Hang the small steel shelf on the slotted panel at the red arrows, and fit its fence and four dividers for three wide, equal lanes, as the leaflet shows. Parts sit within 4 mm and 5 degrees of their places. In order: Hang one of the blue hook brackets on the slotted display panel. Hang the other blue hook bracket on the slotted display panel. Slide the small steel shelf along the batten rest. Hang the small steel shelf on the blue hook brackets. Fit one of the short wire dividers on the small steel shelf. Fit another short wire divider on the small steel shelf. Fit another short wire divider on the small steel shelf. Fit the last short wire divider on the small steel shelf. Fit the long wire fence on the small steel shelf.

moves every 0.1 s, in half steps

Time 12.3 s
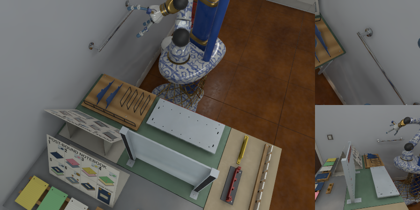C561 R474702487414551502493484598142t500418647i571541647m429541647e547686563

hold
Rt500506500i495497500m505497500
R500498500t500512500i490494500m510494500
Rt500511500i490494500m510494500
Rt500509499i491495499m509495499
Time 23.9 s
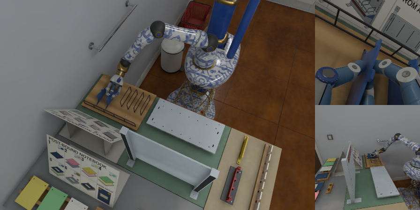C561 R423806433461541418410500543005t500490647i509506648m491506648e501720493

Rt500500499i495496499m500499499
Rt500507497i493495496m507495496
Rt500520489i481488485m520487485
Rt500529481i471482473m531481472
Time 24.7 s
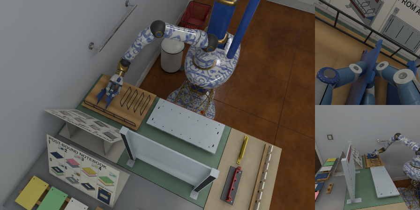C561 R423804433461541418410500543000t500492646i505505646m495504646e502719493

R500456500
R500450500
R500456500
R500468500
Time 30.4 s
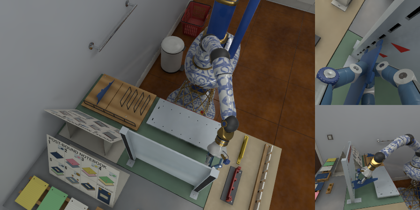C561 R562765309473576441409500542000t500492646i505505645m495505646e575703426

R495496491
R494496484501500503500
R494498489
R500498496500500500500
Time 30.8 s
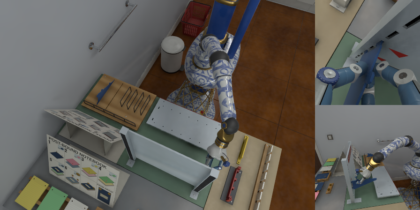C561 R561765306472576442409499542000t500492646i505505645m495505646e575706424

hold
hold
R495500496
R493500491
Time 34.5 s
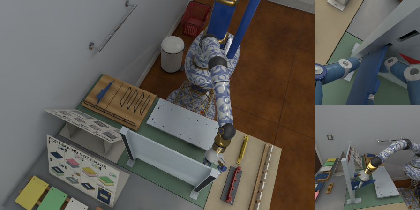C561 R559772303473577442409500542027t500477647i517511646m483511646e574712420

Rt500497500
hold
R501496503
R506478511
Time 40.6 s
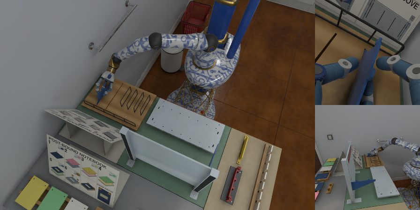C561 R408807441460541418410500543027t500479646i519511647m481511647e498734484

Rt500505500i496497500m504498500
Rt500505500i496498500m504498500
Rt500505500i496498500m504498500
Rt500505500i495498500m504498500
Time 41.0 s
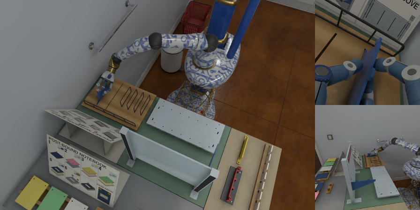C561 R408807441460541418410500543016t500485646i514508647m486508647e498734484

Rt500505500i495497500m504497500
Rt500505500i495497500m504497500
Rt500505500i495497500m505497500
Rt500501500i495497500m505497500
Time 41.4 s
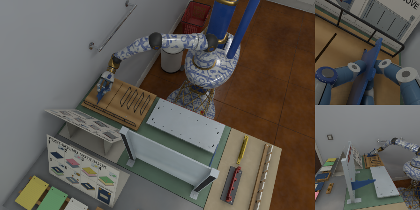C561 R408807441460541418410500543006t500489647i509506647m490506647e498734484

Rt500499499i495496499m501500499
Rt500506497i493495496m507496496
Rt500519490i481488486m520488486
Rt500529482i471483473m530482474
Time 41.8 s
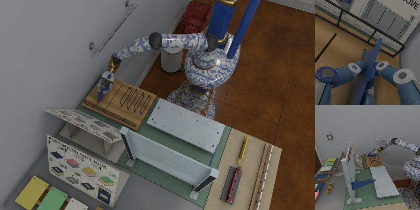C561 R408807441460541418410500543000t500491646i505504646m494504645e498734484

Rt500530479i468480468m532481469
R500496500
R500484500t500528480
R500470500i469480468
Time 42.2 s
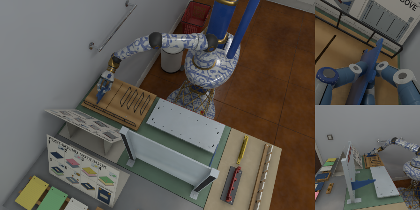C561 R407805441460541418410500543000t500492646i505505646m495505645e498733484

R500458500
R500450500
R500456500
R500466500
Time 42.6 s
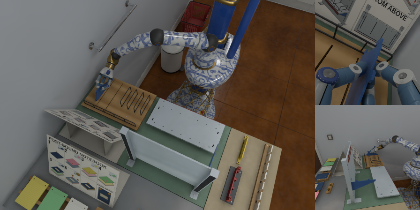C561 R407796441460541418410500543000t500492646i505504646m495505645e500726484

R500480500
hold
hold
hold
R509478493
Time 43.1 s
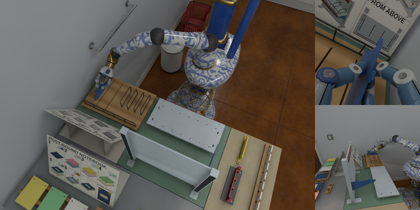C561 R407794441460541418410500543000t500492646i505504646m495505645e500725484

R520456485500504500500e520450478
R536438472503508499500
R549432458503512497500
R561438444507514494500
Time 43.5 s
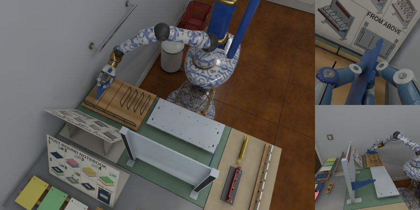C561 R414783435456542420413500548000t500492646i505504646m495505645e508709478

R571450432509516493500
R575464428512518492500
R578476425513516490500
R578480425513514490500
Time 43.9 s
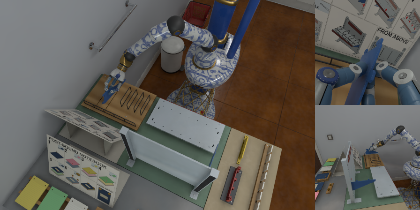C561 R430775420449550430419500559000t500492646i505504646m495505645e525692469

R578480425513512490500
R578480425511510490500
R576480424511506490500
R574480423511500490500
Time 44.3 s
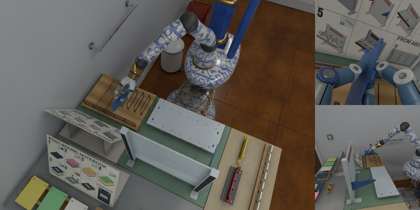C561 R447771404448559438424501565000t500492646i505504646m495505645e539683464

R574480425511496490500
R576480426511492490500
R576480426512488492500
R572480424512486492500
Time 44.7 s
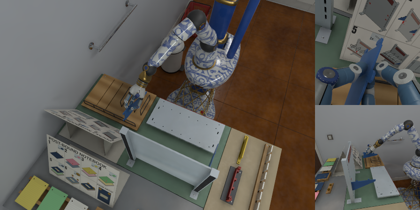C561 R463767388455567441421500561000t500492646i505504646m495505645e547679462

R569482421511484490500
R556486415510482491500
R536490411509482493500
R513496410506486496500
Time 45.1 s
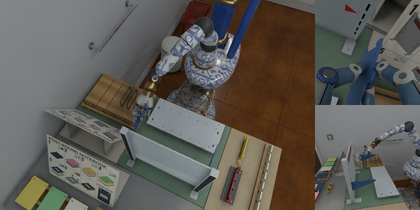C561 R475764370467574442413500550000t500492646i505505646m495505645e554682451

R493500414503488497500
R484502432501490498500
R481502453500494500500
R489500476
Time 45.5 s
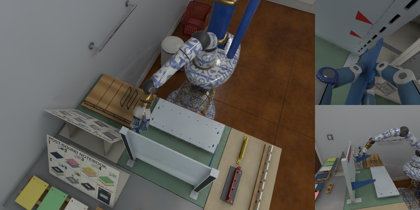C561 R474765356472576442410501544000t500492646i505504646m495505645e551692441

hold
hold
hold
hold
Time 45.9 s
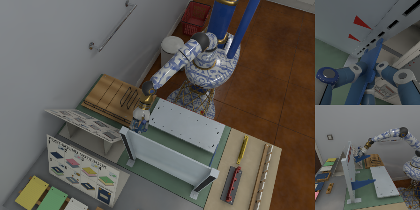C561 R473765354472576441410501544000t500492646i505504646m495505645e550693441

hold
R496502494500498500500
R495506487
R492506483
R493502486
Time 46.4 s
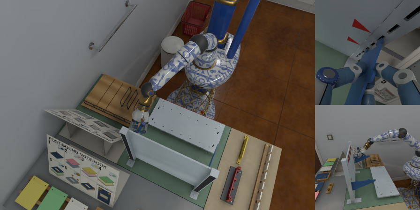C561 R472766351472576441410501543000t500492646i505504646m495505645e549695439

R495498491
hold
hold
hold
R498500495
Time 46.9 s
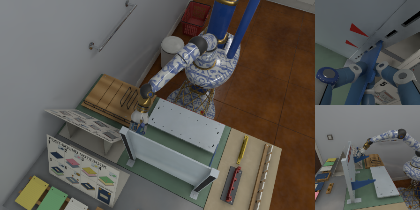C561 R471766350472576441410501543000t500492646i505504646m495505645e548696438

R496502489
R497506492
R498510499
R500512500
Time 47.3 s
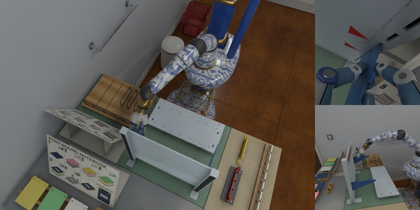C561 R470767349472576441410501543000t500492646i505504646m495505645e548698437

R500512500
R500508500
R500504500
Re505506493
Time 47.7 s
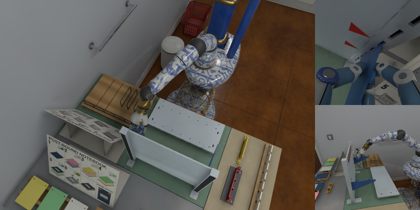C561 R470768349472575441410500543000t500492646i505504646m495505645e547698437

hold
hold
Rt500521486i475484478m525484479
Rt500508496i490494494m509494494
Rt500499500i501500500m500501500
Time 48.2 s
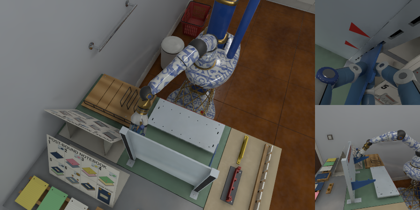C561 R470768349472575441410501543000t500492646i505505646m495505645e548699436

Rt500499500i501500500m499500500
Rt500499500i501500500m499500500
Rt500498499i501500499m498500499
Rt500495499i506503499m495502499
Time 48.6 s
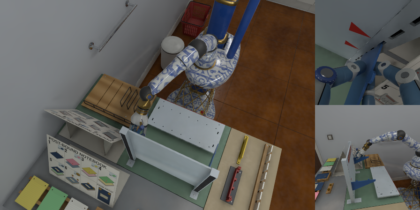C561 R470769349472576441410501543004t500489646i507506646m493506646e548699436

Rt500487500i513506500m490505501
R500500500t500487500i515507500m488506501
Rt500492501i510504501
Ri504502501m494502501
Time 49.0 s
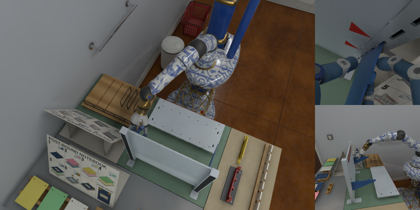C561 R470769349472576441410501543031t500476646i521512646m482512646e548699436

hold
R501496503
R504480511
R510460522
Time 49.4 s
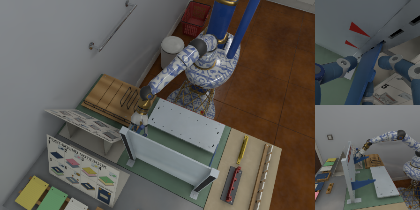C561 R471767350472576441410501543034t500475647i522513647m479512647e548698437

R516438533
R524424541
R537422540504496502500
R552430536506492502500
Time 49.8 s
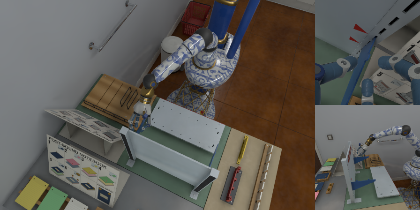C561 R476753358472575441409499542034t500475647i521513647m479512647e555687445

R576460515508486506500
R592492498510482511500
R599520488512480512500
R592538488512480512500
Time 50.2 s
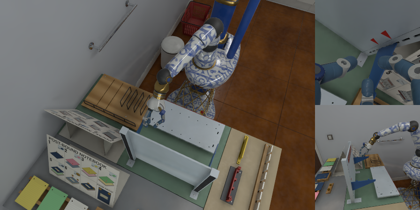C561 R494749359473577442405491531034t500475647i521513647m479512647e566679451

R580558491513482510500
R570572493511484509500
R563582495509484508500
R560584498508486508500
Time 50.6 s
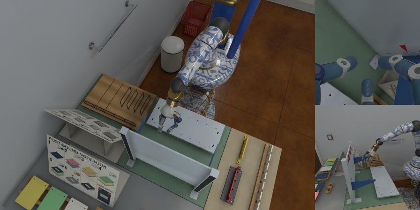C561 R510764357475580445403481517034t500475647i521513647m479512647e571679450

R558584497508486508500
R558584497508486508500
R555582498508486508500
R551574498508488508500
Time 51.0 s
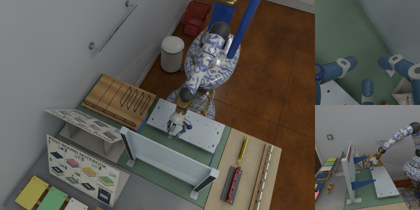C561 R522782356475581447403475506034t500475647i521513647m479512647e572682445

R540558498507490505500
R529540497505492504500
R515522500
hold
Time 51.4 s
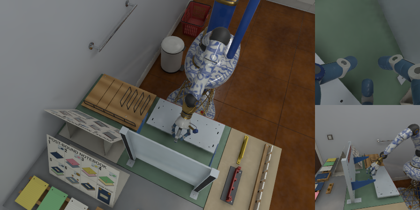C561 R529792356475582448404471500034t500475647i521513647m479512647e573685441

R499500502
hold
R500502500t500498500i502501500m498501500
R501520498t500492500i507503500m493504500
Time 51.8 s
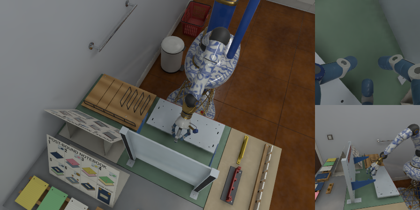C561 R529792356476582448404471500034t500475647i522513647m478512647e573685441

R500542496t500487500i511506500m488507500
R499560493500498500500t500489500i510505500
R501568494
R504558500
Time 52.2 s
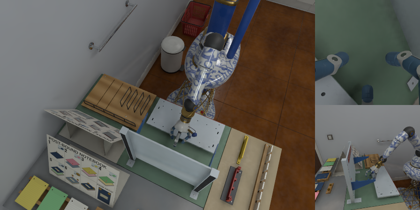C561 R529804355476582448404471499059t500462647i532519647m467519647e566691436

R509540510
R513520525
R516506538
R522504544
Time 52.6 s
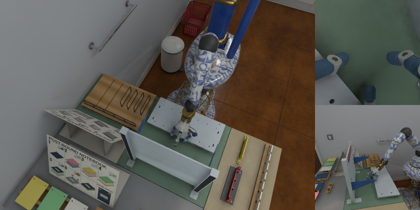C561 R531809359476582448404471499059t500463646i533519647m471522646e560692437

R524504545
R520504539t500498500m495497500
R518504534t500497500m494497500
R512504523m494496500
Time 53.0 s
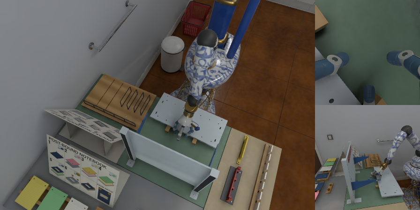C561 R535809367476582448404471499059t500463646i533519647m470521646e558688442

Rm493497500
hold
Rt500498501m493497501
R501500503
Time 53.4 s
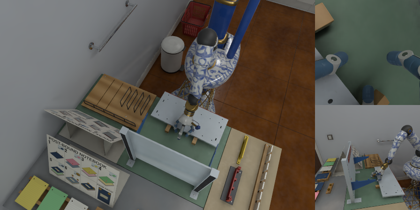C561 R536809368476582448404471499061t500461647i533519647m468520647e558688442

R499484497498500499500
R496464494494502498500m494497500
R495454496485508494500t500501500m499500500e473478536
R498454499476512490500m503502500e446484549
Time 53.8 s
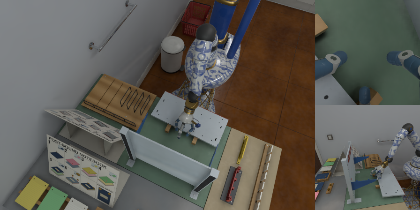C561 R536802367476579443403474504064t500460647i534519647m462517647e557685446

R497456501471512487500m504502500e436490553
R499458502469512487500e440496548
R499464502469512487500e443502541
R499474502468512488500e443512532
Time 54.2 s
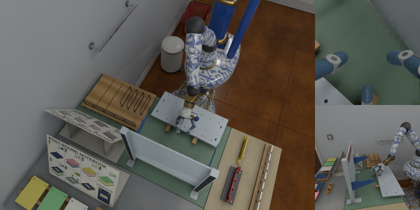C561 R535794367477568431403484517062t500461647i534519647m466519647e545683456

R498488504468512488500
R498498506469512487500
R497502507467512486500
R495502507466512488500
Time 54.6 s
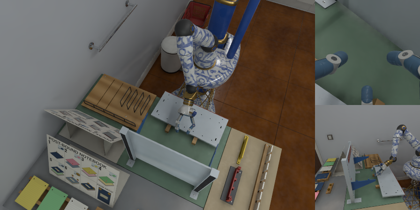C561 R534791368475551418404501529062t500461647i534519647m466519647e533690460

R498504506468514488500
R498504506469514487500
R498504506469512487500
R497504507468512488500
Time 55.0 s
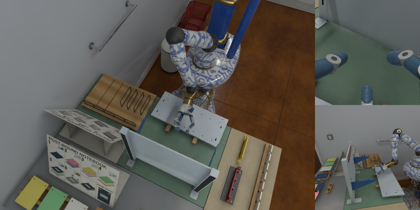C561 R533791369471534411409518536062t500461647i534519647m466519647e522700459

R498504506468514488500
R498504506468514488500
R498506506468512488500
R498506506468512488500
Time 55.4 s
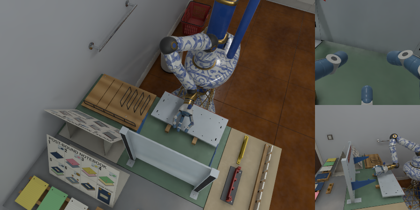C561 R533791370465518408414533539062t500461647i534519647m466519647e515714456

R498506506468514488500
R498504504470512489500
R498504504477510492500
R500504504485506494500
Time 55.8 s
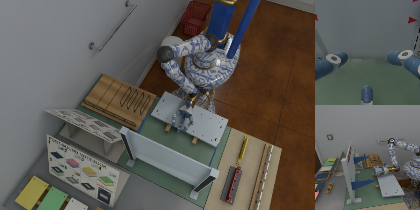C561 R532791372457502410421548538062t500461647i534519647m466519647e511728453

R501502503493504497500
hold
hold
B499500500
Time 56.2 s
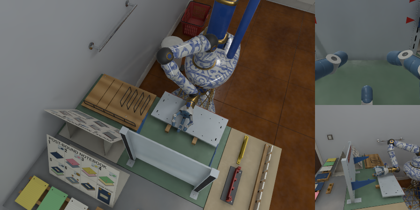C561 R532791372456500410422550538062t500461647i534519647m466519647e510730452

B493501500
R500500500 B482502500
B470502500
B458503500
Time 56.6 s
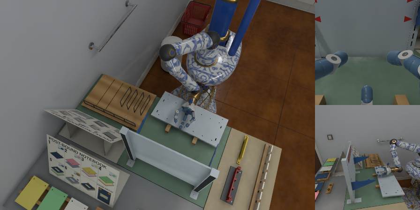C561 R536791380456500410422550538062t500461647i534519647m466519647e514730459

B449504500
B442504500
B438504500
B437504500
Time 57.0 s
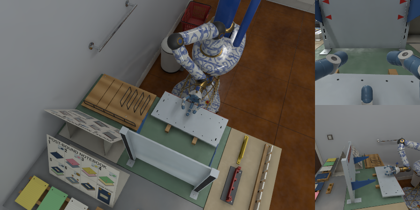C561 R549791402456500410422550538062t500461647i534519647m466519647e526730480

B439504500
B443504500
B450504500
B460503500
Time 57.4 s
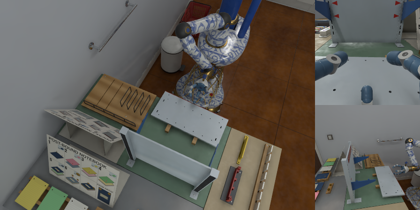C561 R561791422456500410422550538062t500461647i534519647m466519647e538730501

B471502500
B484501500
hold
hold
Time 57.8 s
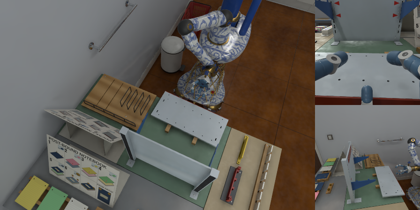C561 R563791427456500410422550538062t500461647i534519647m466519647e542730508

hold
hold
hold
hold
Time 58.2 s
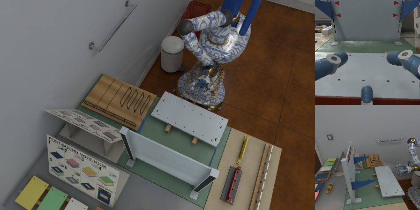C561 R563791427456500410422550538062t500461647i534519647m466519647e542730508

R504520500
R507542499500502500500
R508562497500504500500
R510572498500504500500
